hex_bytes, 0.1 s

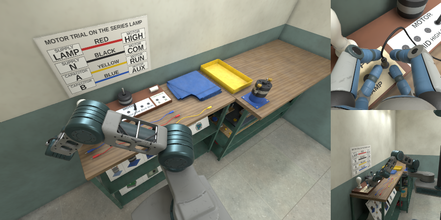R -356 689 537, 8 62 78, 62 58 -52, 29, tips 0 -24 157, 24 0 157, 0 24 157, -24 0 157. Base. Camera 748, 0 74 67, 100 0 0

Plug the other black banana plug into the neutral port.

7FE7FA80A6D47E58F0D35800800800800800800800800800800800800800800800
